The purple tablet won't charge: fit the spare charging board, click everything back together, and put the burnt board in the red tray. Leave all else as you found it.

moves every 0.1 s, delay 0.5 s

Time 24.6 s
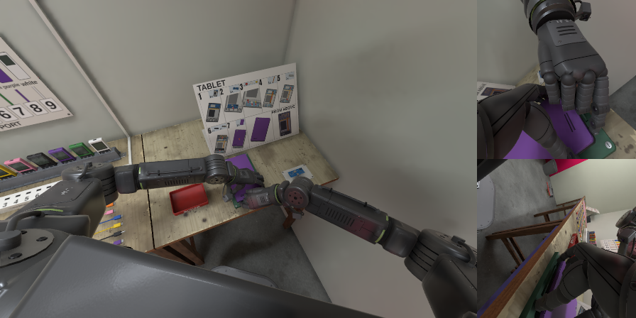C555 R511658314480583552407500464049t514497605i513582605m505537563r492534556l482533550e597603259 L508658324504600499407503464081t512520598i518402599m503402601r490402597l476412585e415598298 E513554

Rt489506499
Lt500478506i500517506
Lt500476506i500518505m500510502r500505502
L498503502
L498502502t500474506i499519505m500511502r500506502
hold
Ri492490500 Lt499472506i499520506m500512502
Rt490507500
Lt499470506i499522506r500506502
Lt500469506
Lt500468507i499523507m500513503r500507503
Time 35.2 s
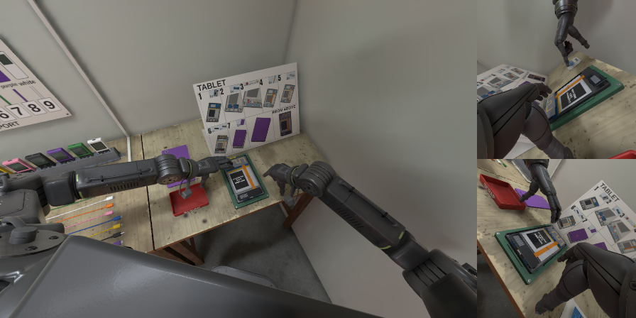C555 R530647323497600504438495579053t513494605i512584605m505537563r492533556l482533550e597608249 L483650331524596514417527451081t513525595i518396594m504395596r490396593l476399575e392588281 E513554

L500500499
hold
L500500498
L501499497
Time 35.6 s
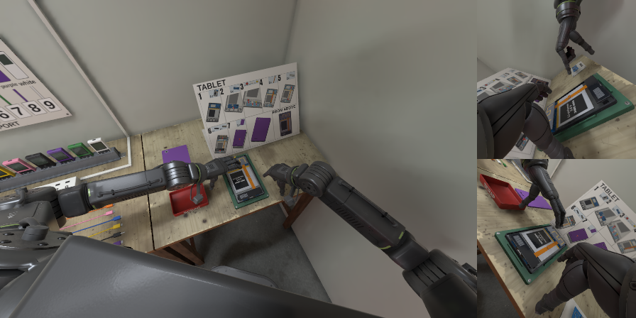C555 R530647323497600504438495579053t513494605i512584605m505537563r492533556l482533550e597608249 L489649331527595518421532448081t513525595i518396594m504395596r490396593l476399575e395595279 E513554

hold
L501499497
hold
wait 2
Lt501500500
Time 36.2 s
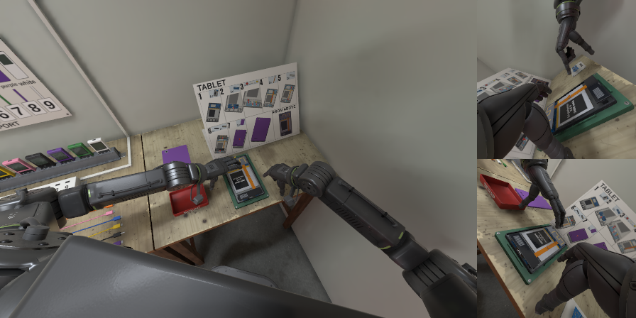C555 R530647323497600504438495579053t513494605i512584605m505537563r492533556l482533550e597608249 L489649330527595518421533448081t513525595i518396594m504395596r490396593l476399575e395595278 E513554

Lt517492504i500497499m500498500r500499500
Lt542466504i502491494m500493499r499497499l499500500
Lt553438492i503488492m500482495r498493497l496499499
Lt539419475i504489492m500481493r496487492l494500500
Lt502418465i503492492m500484491r496486491l492498497
Lt481442471l494498497
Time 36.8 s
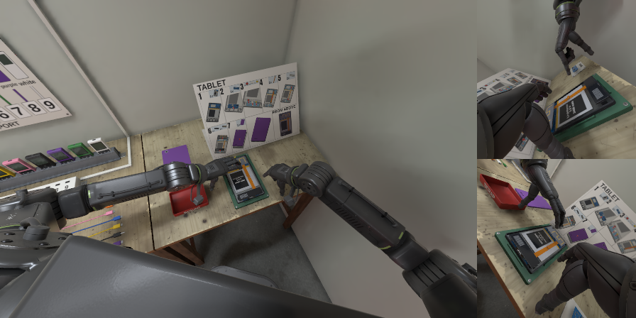C555 R530647323497600504438495579053t513494605i512584605m505537563r492533556l482533550e597608249 L489649330527595518421533448081t513525595i518396594m504395596r490396593l476399575e395595278 E513554

Lt481472487i500499499
Lt490494500i501502502m500509508r500502502
Lt492505509i501511509m500545521r501528517l500508506
Lt487511514i502521515m500585502r504572511l506541514
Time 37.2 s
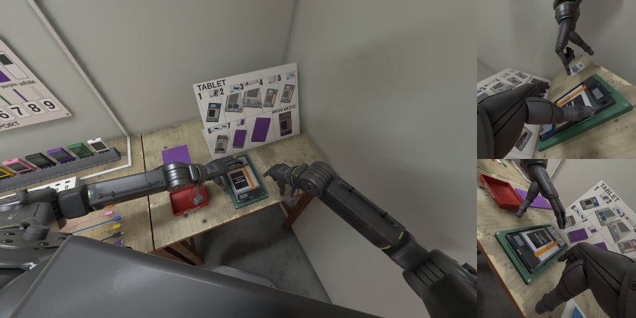C555 R530647323497600504438495579053t513494605i512584605m505537563r492533556l482533550e597608249 L489649330527595518421533448066t573458583i521383586m504376590r487385587l471399575e395595278 E513554

Lt479515513m501583461r506586475l513567493
Lt481511507r505560451l513559467
Lt486506502i500507504r503523457l511529459
Lt494502499i500506503l505505476
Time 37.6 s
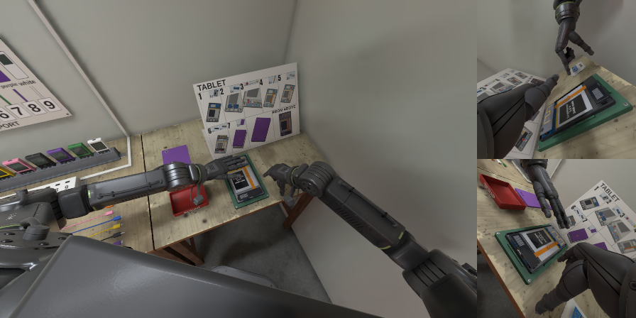C555 R530647323497600504438495579053t513494605i512584605m505537563r492533556l482533550e597608249 L489649330527595518421533448027t553417564i522382585m504373588r485379583l467398574e395595278 E513554

Lt499503500m500500494r500500495
Lt501503501m500499495r500499496l500500496
Rt500499500i500501500 Lr500499497
Rt500498499i500503499 Lt500501501l500500498
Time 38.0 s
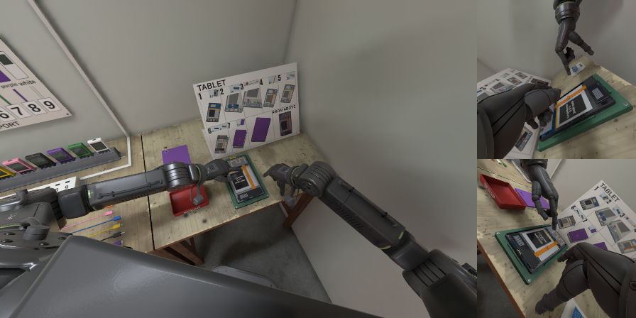C555 R530647323497600504438495579053t512494605i512584605m505537563r492533556l482533550e597608249 L489649330527595518421533448000t533430579i524402599m505466567r491468570l477464572e395595278 E513554

Rt500496499i500504499 Ll500500499
Rt500496499i500505499 Lt499500500
hold
hold
